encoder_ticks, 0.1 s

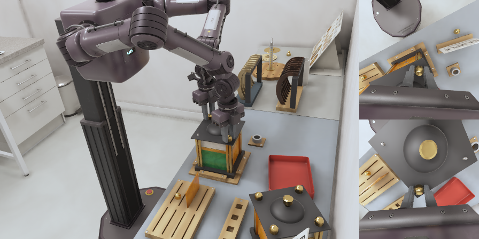R joints 108 8 -134 88 -49 19 -159, 508 -62 189, 0 0 -100, 53 85 0, 23. L joints 90 24 -108 109 -73 -6 142, 388 60 189, 0 0 -100, 53 85 0, 21. Torso joints 824. Base. Camera 805 -986 882, -40 75 -53, 91 40 -11
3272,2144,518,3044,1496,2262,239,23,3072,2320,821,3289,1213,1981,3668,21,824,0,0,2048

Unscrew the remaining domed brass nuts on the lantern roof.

3271,2141,520,3041,1493,2264,242,36,3073,2320,822,3287,1213,1982,3665,36,824,0,0,2048
